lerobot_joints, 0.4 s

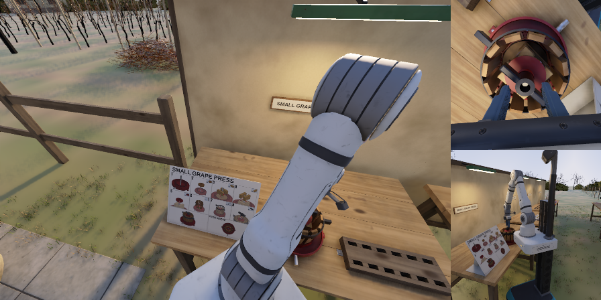R joints 78 19 134 0 27 98, 140 -362 205, 0 0 -100, -9 100 0, 48. Torso joints 605. Base. Camera -4 107 844, 64 -38 -67, -50 -86 0
{"j1.pos": 77.5, "j2.pos": 19.2, "j3.pos": 133.8, "j4.pos": -0.2, "j5.pos": 26.8, "j6.pos": 97.7, "grip.pos": 43, "t1.pos": 605.4, "forward.pos": 0.0, "left.pos": 0.0, "turn_left.pos": 0.0}

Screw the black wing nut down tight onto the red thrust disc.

{"j1.pos": 77.7, "j2.pos": 5.0, "j3.pos": 135.6, "j4.pos": 0.2, "j5.pos": 38.8, "j6.pos": 96.7, "grip.pos": 88, "t1.pos": 605.3, "forward.pos": 0.1, "left.pos": 0.0, "turn_left.pos": 0.0}
